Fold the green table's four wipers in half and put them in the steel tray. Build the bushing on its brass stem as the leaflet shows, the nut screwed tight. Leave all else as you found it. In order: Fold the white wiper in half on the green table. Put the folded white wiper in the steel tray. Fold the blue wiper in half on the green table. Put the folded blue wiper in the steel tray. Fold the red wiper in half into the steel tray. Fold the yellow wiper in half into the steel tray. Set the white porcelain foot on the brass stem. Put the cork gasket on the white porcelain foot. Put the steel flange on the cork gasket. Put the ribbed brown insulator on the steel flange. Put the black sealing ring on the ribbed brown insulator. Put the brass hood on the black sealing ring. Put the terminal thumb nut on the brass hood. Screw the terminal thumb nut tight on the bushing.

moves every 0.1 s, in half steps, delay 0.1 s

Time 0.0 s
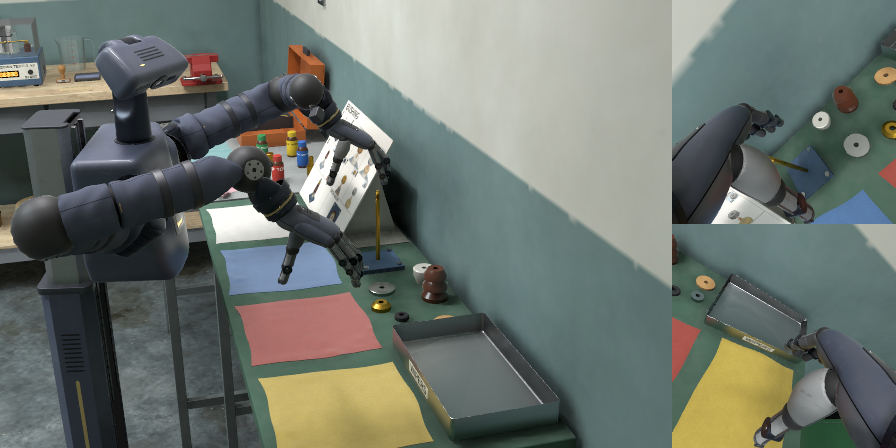C522 R492646572500600500600500504096t515488623i521606624m504606625r487607622l472604602e394609539 L510646692500600500400500495096t515512623i521394624m504394625r487393622l472396602e468616769

hold
B499500503
B497500511
B494500523
R500498503 L498500504 B490500535
B487499545
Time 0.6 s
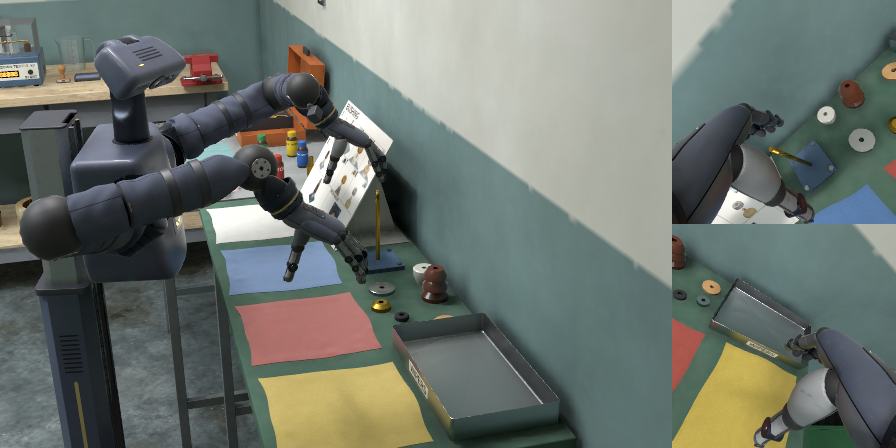C522 R494646577500600500600500509096t515488623i521606624m504606625r487607622l472604602e397609539 L508646697500600500400500491096t515512623i521394624m504394625r487393622l472396602e464616771

B485499554
R500500503 B483499561
B481499568
L498498501 B479499574
R498498501 B478498577
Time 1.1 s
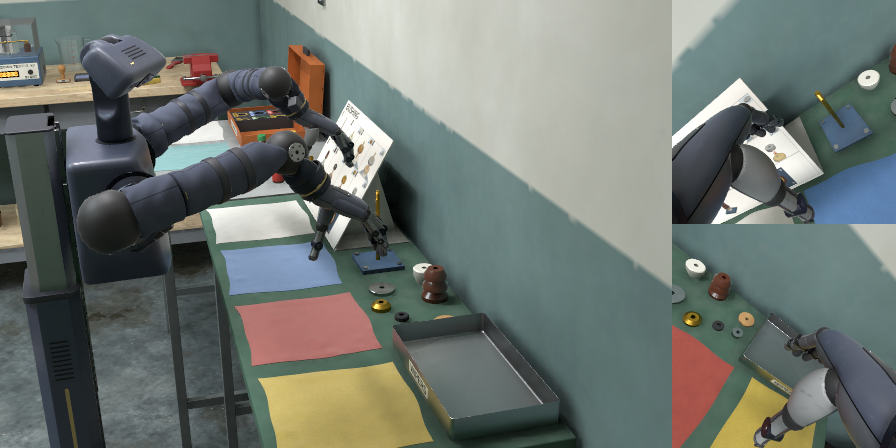C522 R504647602500600500595500531096t515488623i521606624m504606625r487607622l472604602e416609544 L490646723500600500405500469096t515512623i521394624m504394625r487393622l472396602e433616784

B477498579
L498500501 B478498578
B478498576
B479498574
B480499569
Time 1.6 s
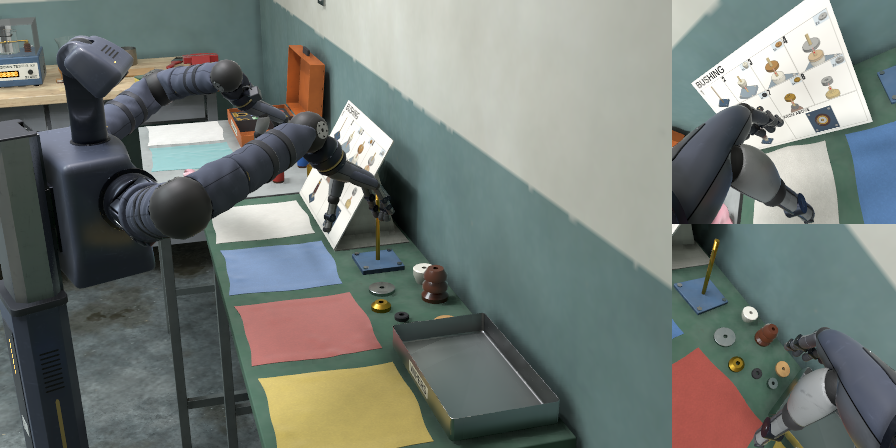C522 R507646638500600500582500557096t515488623i521606624m504606625r487607622l472604602e440609556 L458646750500600500418500443096t515512623i521394624m504394625r487393622l472396602e386616792

B482499562
B484499555
L503500498 B487499547
R502500499 B490499536
B493499525
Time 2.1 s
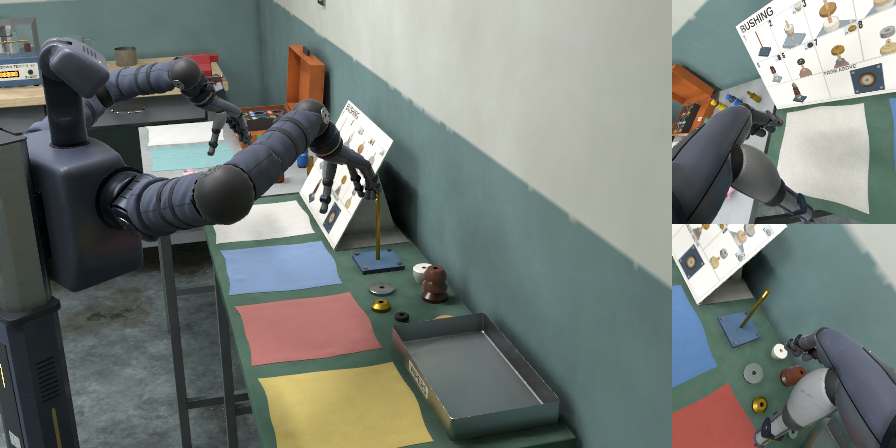C522 R502646663500600500568500573096t515488623i521606624m504606625r487607622l472604602e456609570 L431646762500600500432500427096t515512623i521394624m504394625r487393622l472396602e350616787

R500500497 L502500499 B496500514
R502500496 L503500498
hold
hold
hold
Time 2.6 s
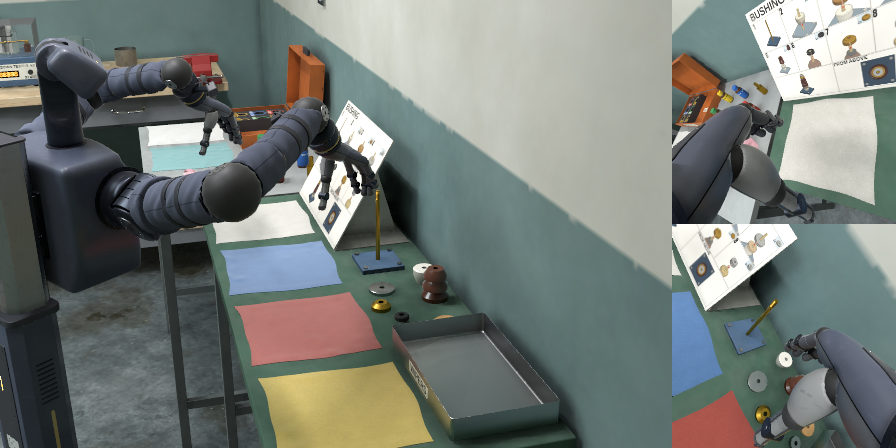C522 R501646666500600500566500575096t515488623i521606624m504606625r487607622l472604602e458609573 L427646763500600500434500425096t515512623i521394624m504394625r487393622l472396602e343616785

hold
R497500500
hold
R500500500
hold
hold
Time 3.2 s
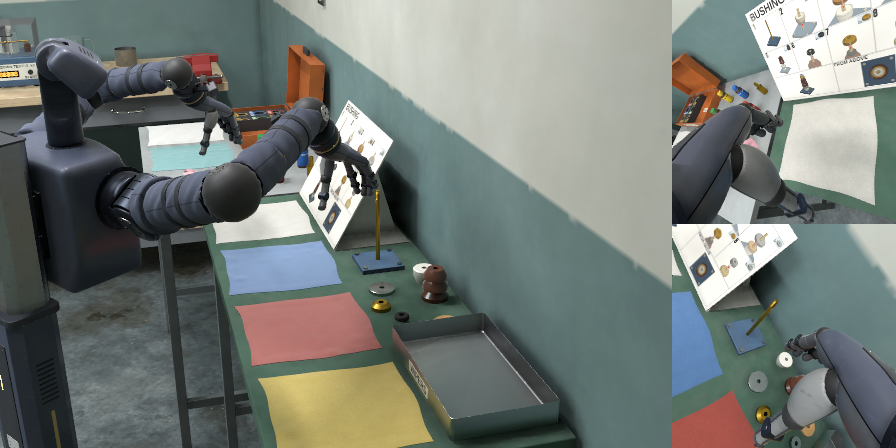C522 R501646667500600500566500575096t515488623i521606624m504606625r487607622l472604602e458609573 L427646763500600500434500425096t515512623i521394624m504394625r487393622l472396602e343616785

Re507514500
Re520538500
Re530560501
Re532562507
Re529558509
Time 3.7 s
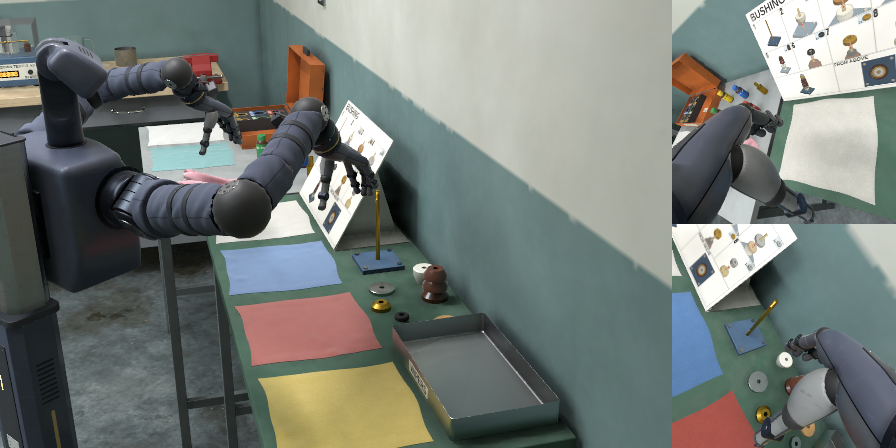C522 R501646667500600500566500575096t515488623i521606624m504606625r487607622l472604602e462616573 L427646763500600500434500425096t515512623i521394624m504394625r487393622l472396602e343616785

Re524550510
Re521540512
Re517534510
Re514528510
Re511522505
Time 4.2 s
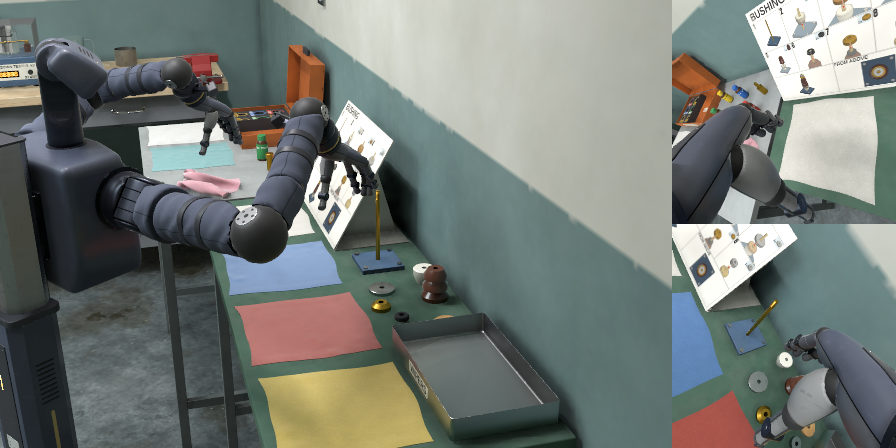C522 R501646667500600500566500575096t515488623i521606624m504606625r487607622l472604602e467629576 L427646763500600500434500425096t515512623i521394624m504394625r487393622l472396602e343616785

Re509518506
hold
Re506512505
hold
Re506512505 Le501502502
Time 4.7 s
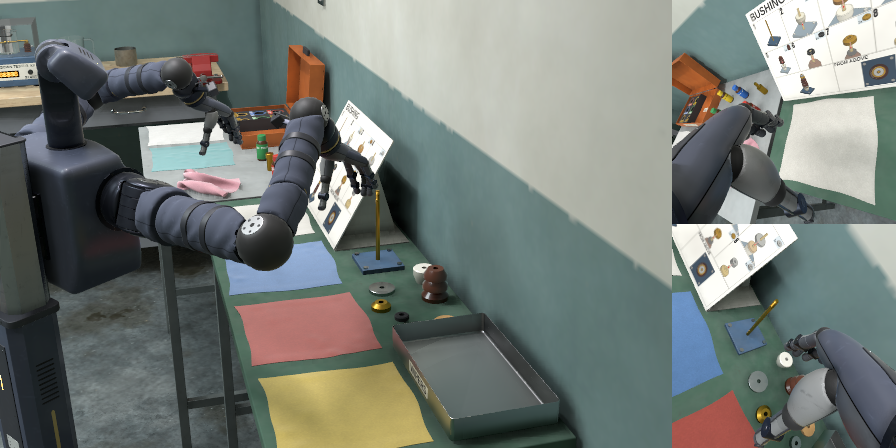C522 R501646667500600500566500575096t515488623i521606624m504606625r487607622l472604602e469633577 L427646763500600500434500425096t515512623i521394624m504394625r487393622l472396602e343616785

hold
hold
Re505510504 Le501500502
hold
hold
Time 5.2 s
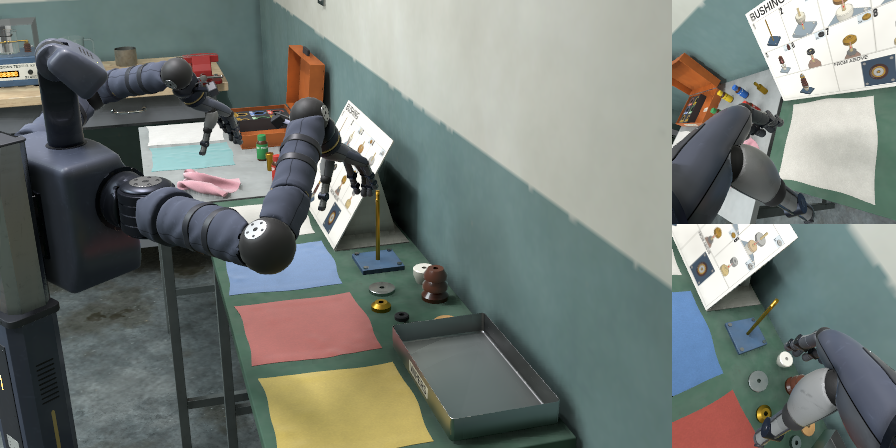C522 R501646667500600500566500575096t515488623i521606624m504606625r487607622l472604602e470635578 L427646763500600500434500425096t515512623i521394624m504394625r487393622l472396602e343616785

Re503508505 Le500498500
hold
hold
R490500517500504500500t500507501i500493501m500492500r500493500l500495503 L501500509500502500500t500493501i500507501m500508500r500508500l500505503
R480500534500506500500t500512501i500488501m500488500r500488500l500491505 L503500518500506500500t500489501i500512501m500512500r500512500l500509505
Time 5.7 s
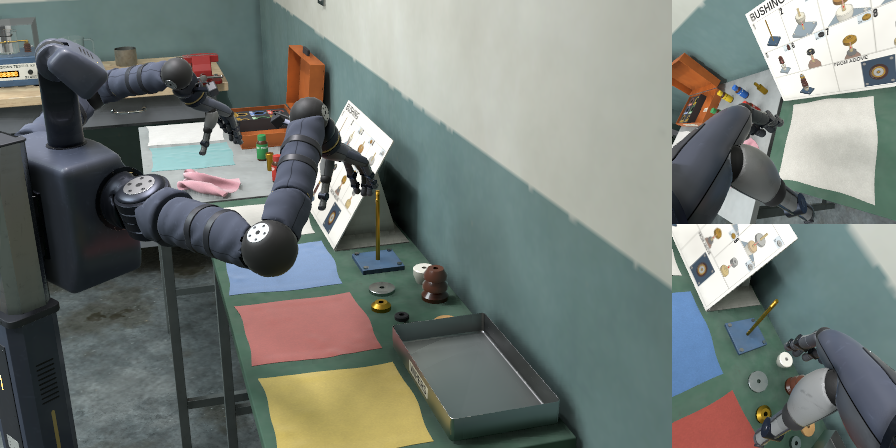C522 R501646667500600500566500575096t515488623i521605624m504606625r487607622l472604602e471636579 L427646763500600500434500425096t515512623i521394624m504394625r487393622l472396602e343616785

R468502555501510502500t500512501i500487501m500488500r500488500 L507502530499510498500t500488501i500513501m500512500r500512500
R460502571501512502500t500512500i500488500m500488500r500488500l501490504e534470547 L508504536498514497500t500487500i500512500m500512500r500512500l501510504e490510503
R455504581503514500500t500512500i500489500m500488500r500488500l501490503 L510506542499514498500t500488500i500511500m500512500r500512500l501510503
R451504586503516500500t500512500i500489500m500488500r500488500l501491502 L510510545499516498500t500488500i500511500m500512500r500512500l500509502
R448512586501516502500t500507500i500498500m500498500r500494500l500494501 L509512543498516497500t500493500i500502500m500502500r500506500l500506501
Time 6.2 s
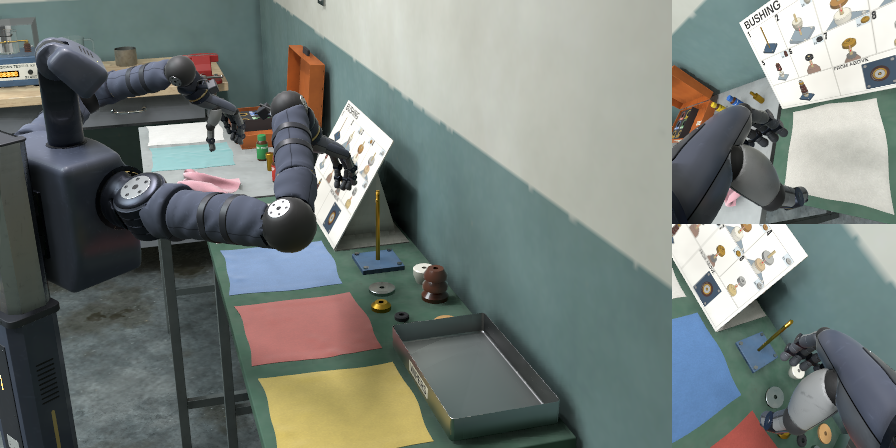C522 R491647684499600502574499568064t515507624i521585626m504586625r488587622l473589609e479630590 L430647772501600499426500432064t515493624i521415626m504414625r488413622l473411609e339619787

R452512584501516502500t501520498i500491499m500495499r500496500l500496500 L510514542496516498500t501480498i500509499m500505499r500504500l500505500
R453514583503516500500t500501500i500498500m500499500e527458589 L511516539497514500500t500499500i500502500m500501500l500503500
R455516579504514502500t501516498i500489499m500492499l500498500 L511520539499514498500t501484498i500511499m500508499
R457516575504514502500t499492500i500502500m500499500 L508522536499514498500t499508500i500498500m500501500
R458518572501514502500t500494500e509468592 L510522535499514498500t499506500
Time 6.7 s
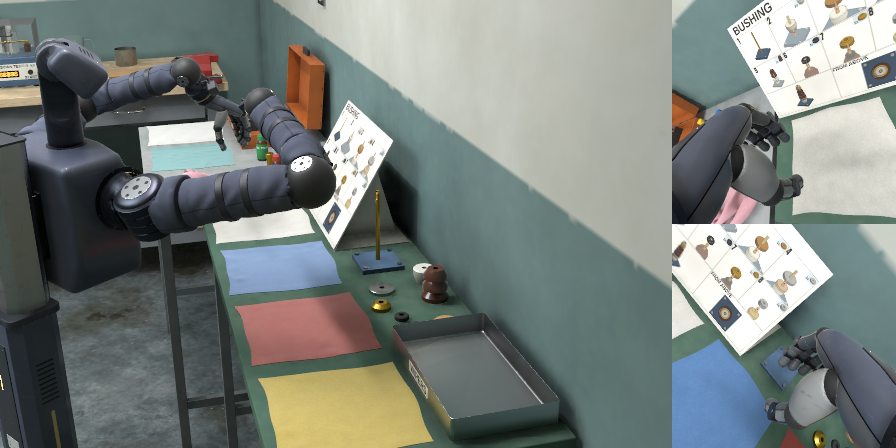C522 R479651706498600504583500556040t516522624i521576625m504579625r488581622l473583609e487619614 L432651783502600497417500444040t516478624i521424625m504421625r488419622l472417609e336625789

R461522570501514502500e502468589 L509524533499514498500t499510501
R463522568503512500500e498476587 L508526531499512498500
R463524566503512500500 L509528530498512497500
R465526562503512500500 L510530527498512497500
R467528558503512500500 L509530526499512498500
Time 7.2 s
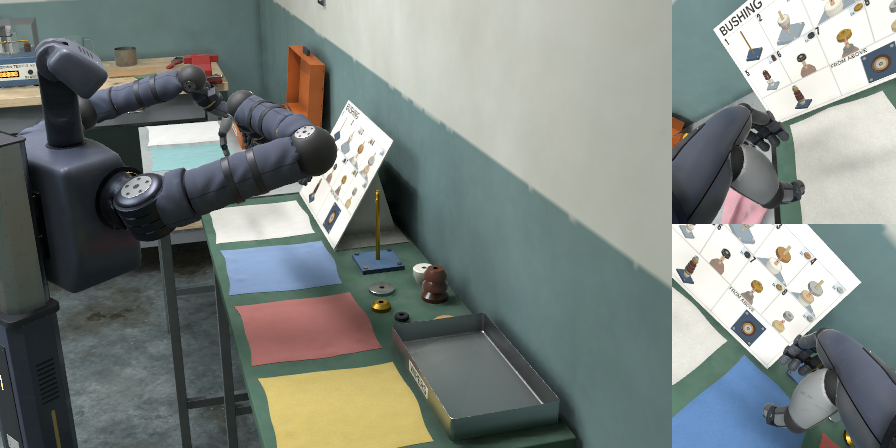C522 R468657725498600505589500546052t515514624i521580625m504580625r488581622l473583609e488613638 L435658791503600494411500454052t515487624i521420625m504420625r488419622l472417609e334630789

R469528557503510500500 L507532524499512498500
R470530554501510502500 L509532523499510498500
R473532551501510502500e482502567 L508534521499510498500
R474532550503510500500 L508536519499510498500
R475534547503510500500 L507538517497510500500
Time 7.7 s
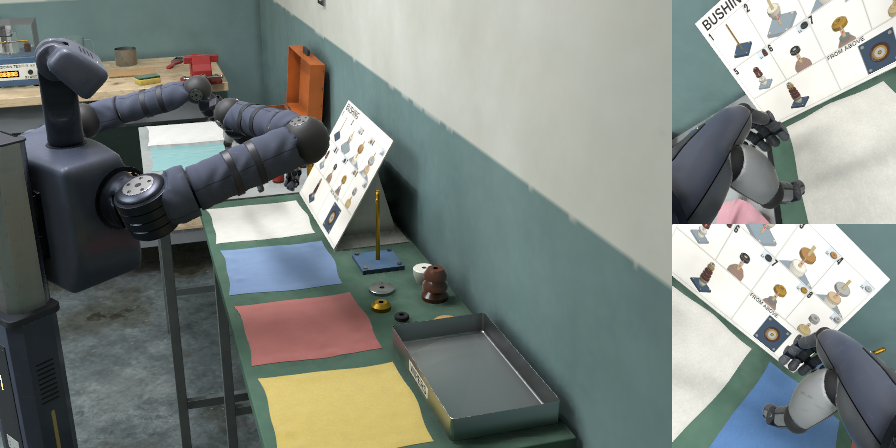C522 R461665740497600507593500536052t515514624i521580625m504580625r488581622l473583609e484613659 L437667798503600493407500464052t515487624i521420625m504420625r488419622l472417609e335636790

R477538543503510500500 L509538516497510500500e502514499
R480544541503510500500 L508542514500508500500
R481556538503508500500 L507550513500508500500
R481566536503508500500 L505562511499508498500
R485570530503508500500e481534543 L507564510499506498500
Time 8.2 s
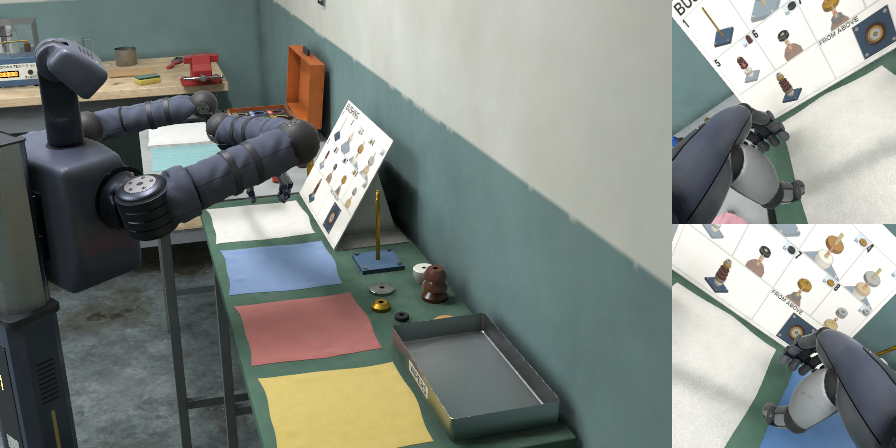C522 R455678751497600509596500528052t515514624i521580625m504581625r488581622l473583609e479619674 L439679801502600491404500472052t515487624i521420625m504420625r488419622l472417609e336641789

R486566525503506500500e484530533 L506558508499506498500
R490554517 L503546505
R494538512501502502500 L501532502500502500500
R499520506 L501516502
hold
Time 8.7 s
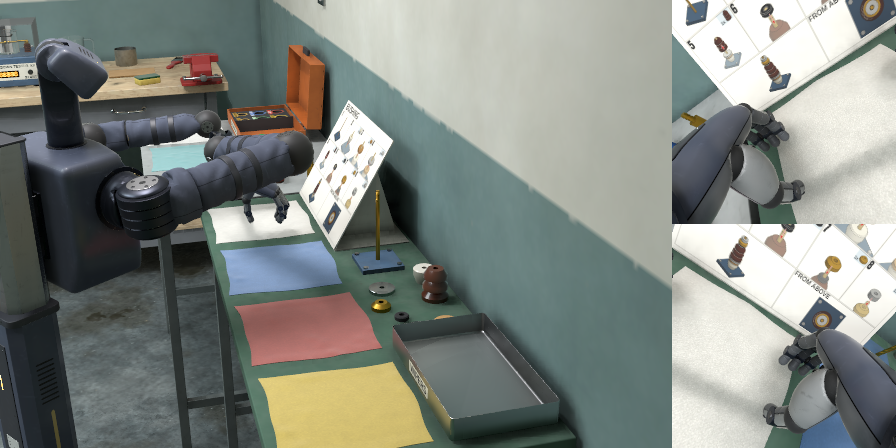C522 R452692757497599510597500524052t515514624i521580625m504581625r488581622l473583609e476627682 L441692803503599490403500476052t515487624i521420625m504420625r488419622l472417609e337649789

hold
L499500498
hold
L500500500
R500500500 L500502500
R500504500 L502504499
R499510498500500497500 L502508499
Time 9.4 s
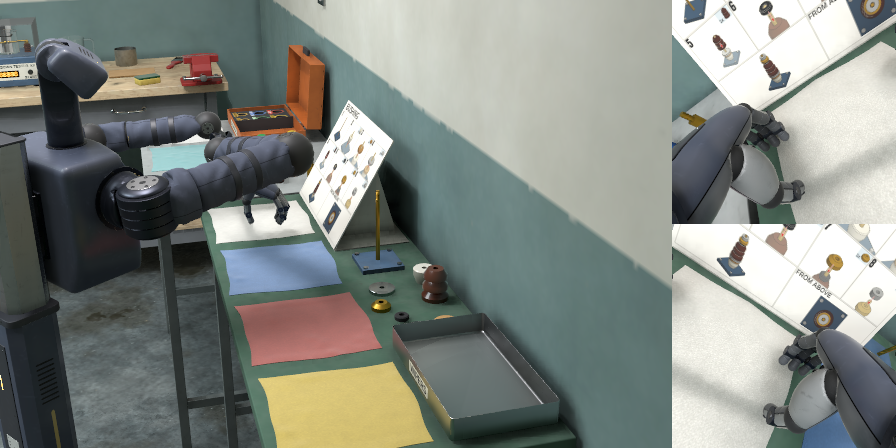C522 R452693757497599510597500524052t515514624i521580625m504581625r488581622l473583609e476628682 L441693803503599490403500476052t515487624i521420625m504420625r488419622l472417609e337649788

R499514498 L500512500
R500516500 L500516500499502498500
R500518500 L500520500
R500518500500502497500 L500520500
R500516500 L499518498502500499500
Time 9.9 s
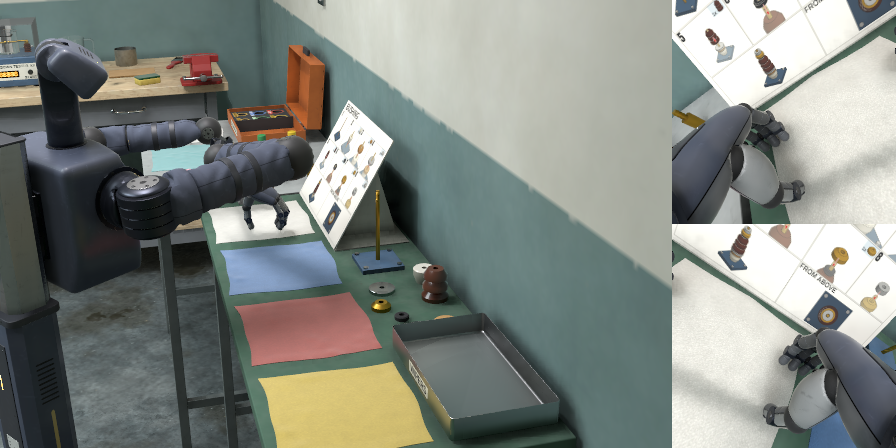C522 R452697757498599510597499524052t515514624i521580625m504581625r488581622l473583609e475630683 L441697803503599490403501477052t515487624i521420625m504420625r488419622l472417609e337651788

R500514500 L499514498
R500512500 L500510500
L502506499499500498500
R500502500
hold
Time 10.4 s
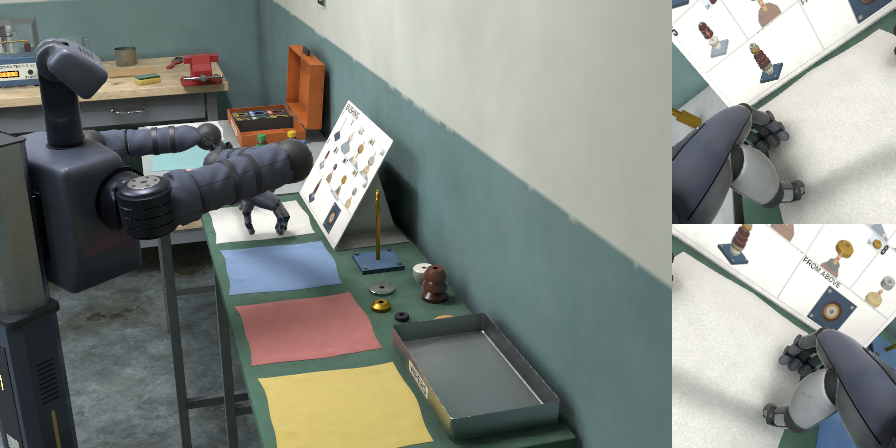C522 R452700757500599511597498523052t515514624i521580625m504581625r488581622l473583609e475632684 L441700803504599490403502477052t515487624i521420625m504420625r488419622l472417609e337653788

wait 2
R500502500 L500504500
R500504500 L500506500
L499506498
R500502500 L499508498
R500504500
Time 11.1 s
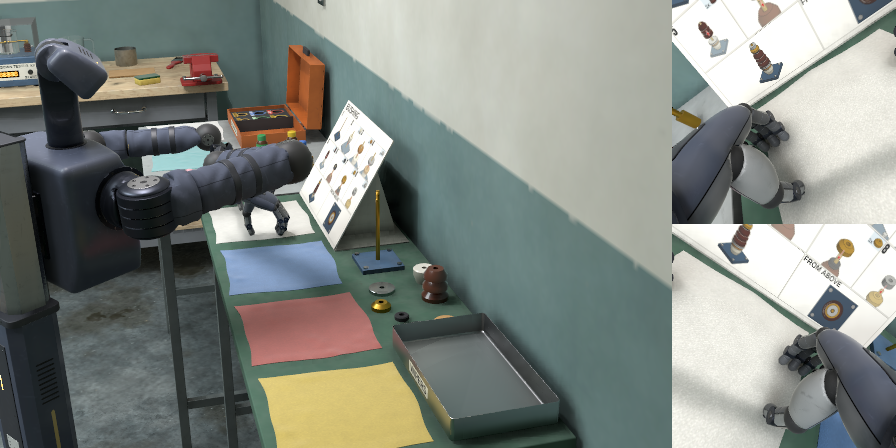C522 R452700757500599511597498523052t515514624i521580625m504581625r488581622l473583609e475632684 L441700803505599490403502477052t514487624i521420625m504420625r488419622l472417609e337653788

Lt501500500m500500501
L500510500
R501502502
hold
Rm500500501
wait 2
R500504500
R500506500
hold
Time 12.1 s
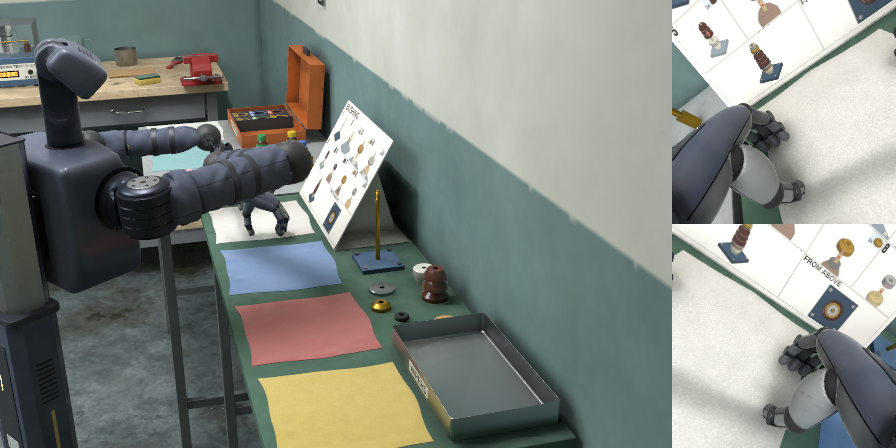C522 R452701757500599511597497523052t515513624i521580625m504580625r488581622l473583609e475633684 L441700803505599490403502477052t515487624i521420625m504420625r488419622l472417609e337654788

hold
L499512498t501499500
R501508502
hold
Rt500500501m500501501 L502512499t502500500
hold
hold
R500508500t499500500
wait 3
Rt500505500i500495500m500495500r500495500l500496500 Lt501494500i500505500m500505500r500505500l500505500
hold
Rr500495500l500496500 L499514498t500495500r500505500
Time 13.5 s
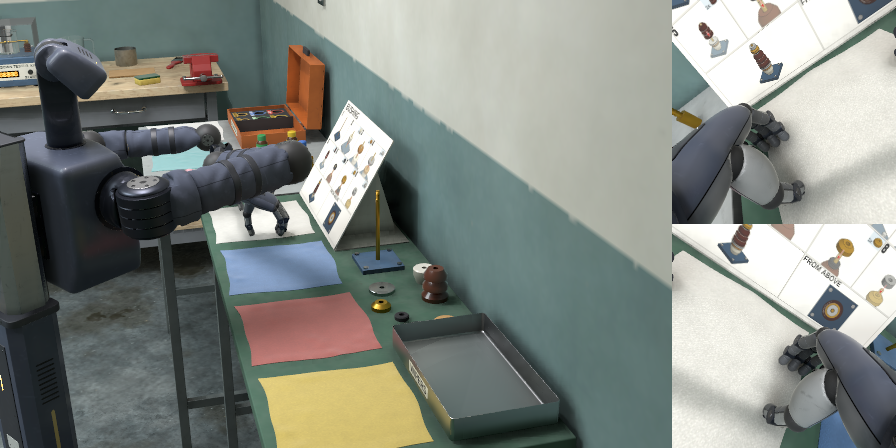C522 R452700757500599511597497523051t515514625i521579625m504580625r488580622l473582609e475633684 L441700803505599490403503477052t515487624i521421625m504420625r488420622l472418609e337654788

Rt500505500i500496501m500499500r500495500l500496500 L499514498t500495500i500504500m500501500r500505500l500505500
Ri500496501r500495500l500496500 Lt501500500i500504500r500505500l500505500
Rt500500499i500495500r500495500l500496500 Li500504500r500505500
R501508502i500493500r500495500l500496500 Li500504500m500501500r500505500l500505500
Ri500493500m500499500r500495500l500496500 Li500504500r500505500l500505500
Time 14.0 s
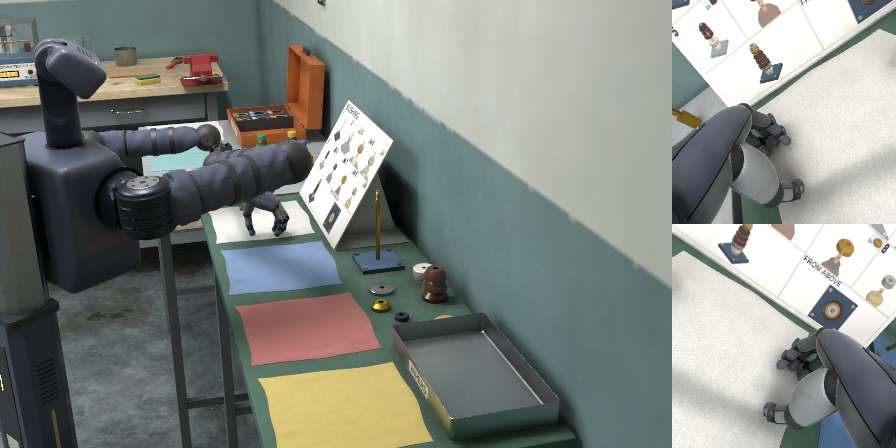C522 R452700757500599511597497523046t515515625i521572626m504580626r488572622l473575609e475633684 L441700803505599490403503477047t515486624i521428625m504420625r488428622l472426609e337654788

Ri500494500r500495500l500495500 Li500504500r500505500l500505500
Ri500493499r500495500l500495500 Li500504500r500505500l500505500
Ri500493499r500495500l500495500 Li500504500r500505500l500505500
Rr500495500l500495500 Li500504500r500505500l500505500
Ri500496500r500495500l500495500 Li500504500r500505500l500506500
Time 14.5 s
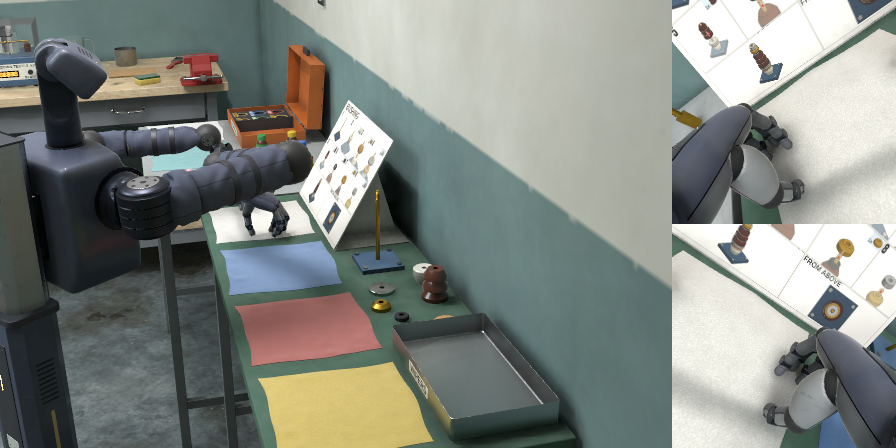C522 R452701757500599511597497523041t515514624i521561625m504580625r488564622l472568609e475633684 L441700803505599490403503477044t515486624i521434625m504420625r488436622l472434609e337654788

R500508500i500496500r500495500l500494500 Li500504500r500505500l500506500
Ri500496500r500495500l500494500 Li500504500r500505500l501506500
Ri500496500r500495500l500494500 Li500504500r500505500l501506500
Ri500496500r500494500l500494500 Li500504500r500505500l500506500
Ri500496500r500494500l500494500 Li500504500r500505500l500506500
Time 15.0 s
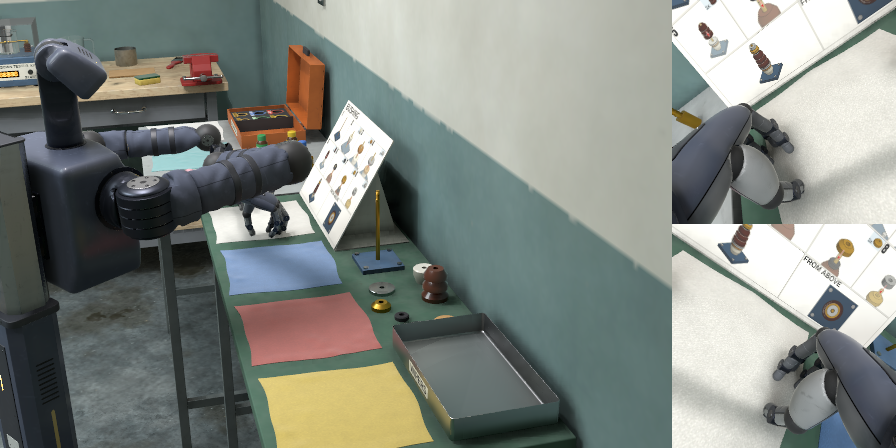C522 R452701757500599511597497523038t515514624i521555625m504580625r488557622l472559609e475633684 L441700803505599490403503477041t515486624i521440625m504420625r488443622l473443609e337654788

Ri500495500r500494500l500494500 Li500505500r500505500l500506500
Ri500495499r500494500l501494500 Li500505500r500506500
Ri500495499l501495500 Li500505500r500505500
Rt501520498i499492497m500495500r500510499l500508500 Li500505500
Rt503536491i498486493m500491498l500511500 Li500505499
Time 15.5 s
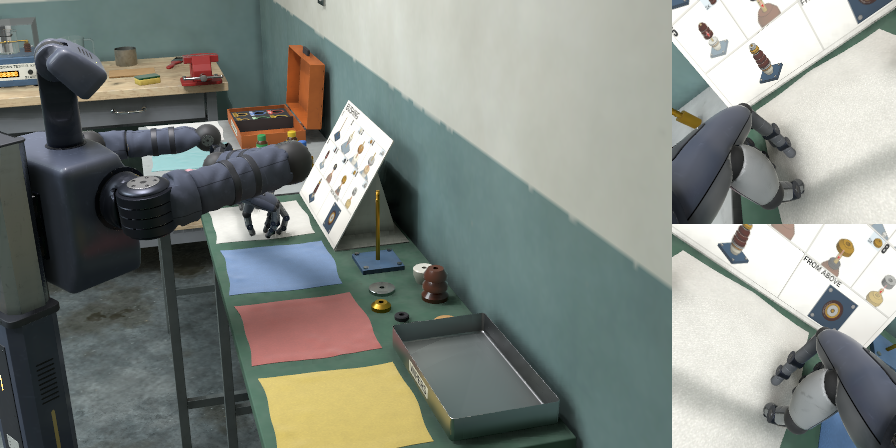C522 R452701757500599511597497523035t515514624i521548625m504580625r487548622l472550610e475633684 L441700803505599490403503477037t515486624i521447625m504420625r488451622l472450610e337654788

Rt505547482i498479488m500486497r500509500l500509499 Li500506498
R498508501t504535484i498483490m500484497r500500501l500501500 Lt501478497i499508497m501505500r500487500l500487500
Rm500488498r500496501l500496500 Lt503462490i498514493m501509498
Rt506527487i497480488m501490498r500495500l500495500 Lt505451481i498519489m501514497r500490500l500490500
Rt507525487m501491498r500496500l501494500 Lt504465484i498517491m500515497r500499500l500499500
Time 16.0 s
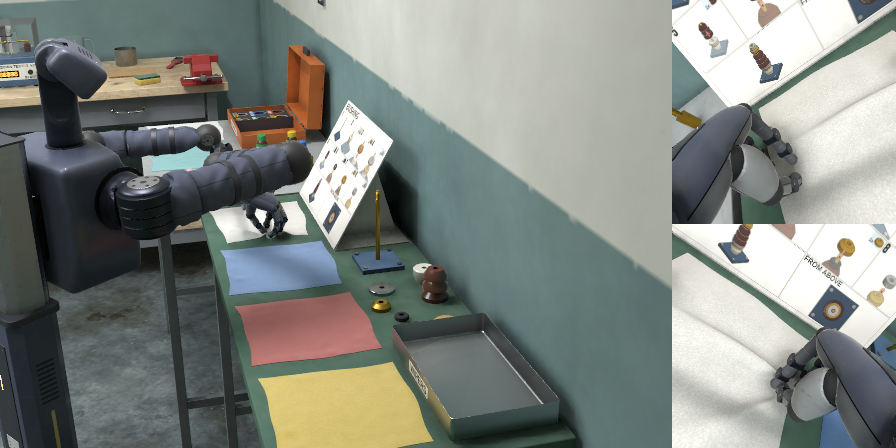C522 R452701757500599511597497523000t512543619i521544623m504567623r488555621l472558610e475633684 L441700803505599490403503477015t516469622i520458622m504421625r487444622l472442610e337654788

Rt508520490i498485491m500490498r500496500l500495500 Li496519489m500513498r500503500l500504500
R498500501500500500500m500491498 L498500501500500500500t503511506i500497501m500497502
Rl500498500 Lt504514509i501493503m500499503r500499500l500506500
Rt508519489m500491497r500498501l500497500 Lt504511508m500500503r500499500l500506500
Lt505505505m500502502l500506500
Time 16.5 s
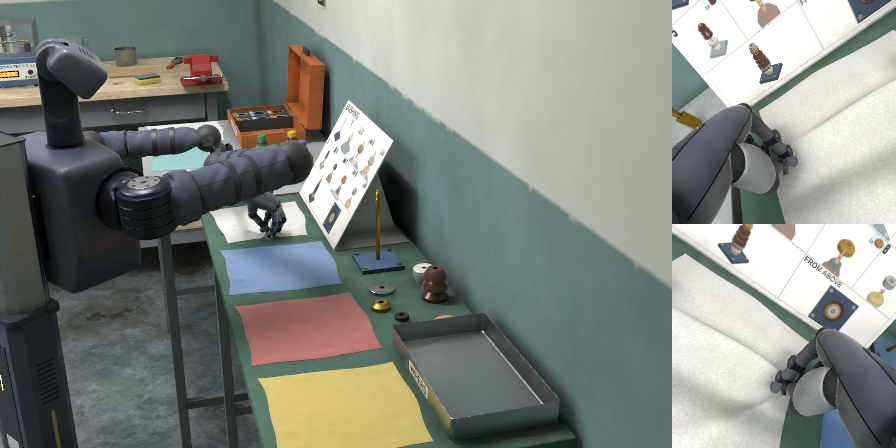C522 R452701757500599511597497523000t511551616i520539621m504563623r488549621l472552610e475633684 L441701803505599491403503477000t510456620i520457623m504432624r488444622l472443610e337654788

R500502500 Lt505501503m500504501l501506499
Lt503496501m500505500
Rm501492497 Lt503494500m500505500
L499504498t503493500m500501500
L499498498501500502500t503492499i499503499m500502499r500501500l500498500
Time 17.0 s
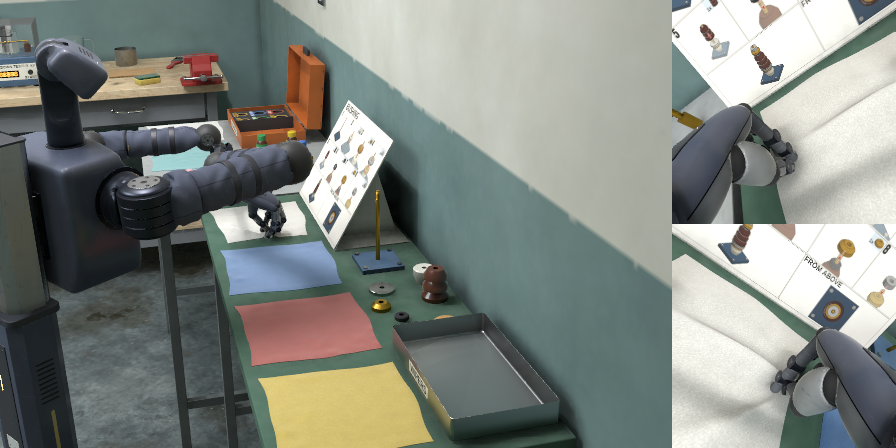C522 R452701757500599511597497523000t511551616i520539621m504562623r488547622l472549610e475633684 L441700803506599491403504477001t512459625i521451625m504435626r487442622l473451609e337654788

L496494498t505479490i498513494m500507497r500503499l500497500
L497490500503498500500t507462480i497521489m500513495r501505498l500499500
L499492498t509457473i497526486m500513495r501506498
L499496498500500500500t510463477
L500500500t510467479
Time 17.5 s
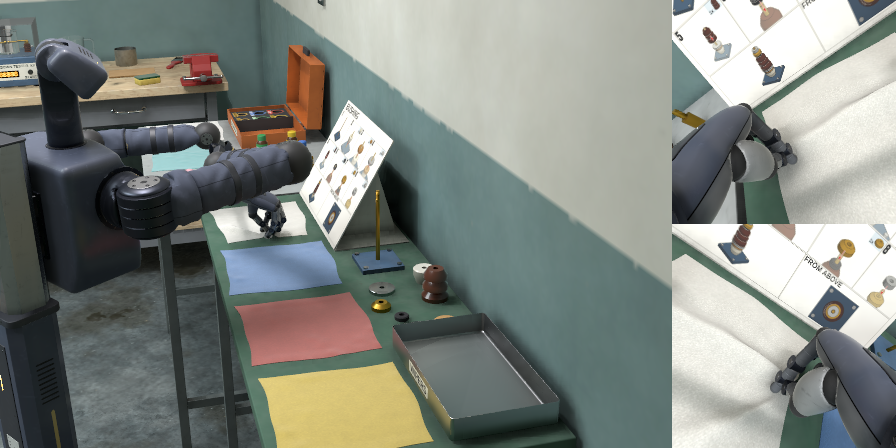C522 R452701757500599511597497523000t511551616i520539621m504562624r488547622l472549610e475633684 L441699803505600492403503476000t511446621i521456623m504440624r488447620l473450609e336653788

Lr500502500
hold
hold
L500498497502500499500t510470480i497518489m501511496l500500501
L501498494t507487492i499504497m501502498r499491502l497491502
